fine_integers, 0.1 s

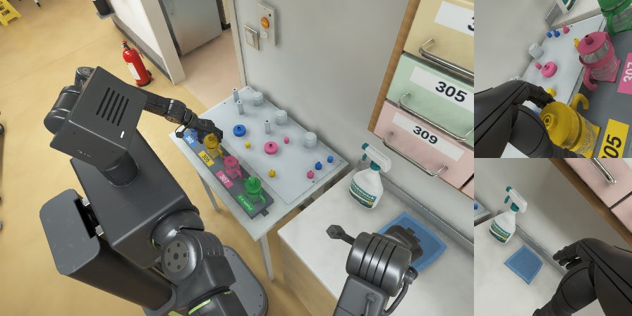R 376 -426 389, 0 0 -100, 100 0 0, 81, tips 13 -10 103, 18 89 104, 3 90 105, -11 90 102, -24 88 86. L 361 300 100, -2 1 -100, -84 55 2, 64, tips 12 -1 104, 20 -77 106, 5 -78 105, -8 -34 55, -17 -33 50. Base. Camera 101 -452 1009, 26 54 -80, 79 -60 -15
37617,-42592,38910,-22197,-22199,23,8060,1253,-1035,10329,1775,8898,10427,330,8962,10528,-1055,8990,10218,-2367,8784,8576,36130,29977,9985,14915,-27527,-336,6395,1243,-89,10443,2015,-7721,10550,475,-7767,10514,-789,-3372,5516,-1747,-3315,4998,0,0,0

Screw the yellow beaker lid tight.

37595,-42579,38919,-22205,-22209,10,8060,1252,-1034,10329,1776,8898,10428,330,8961,10529,-1056,8989,10218,-2367,8783,8577,36439,29901,10157,21013,-23354,-50,6401,1249,-95,10445,2018,-7707,10551,474,-7844,10513,-788,-3368,5481,-1786,-3296,4935,3,-7,-2
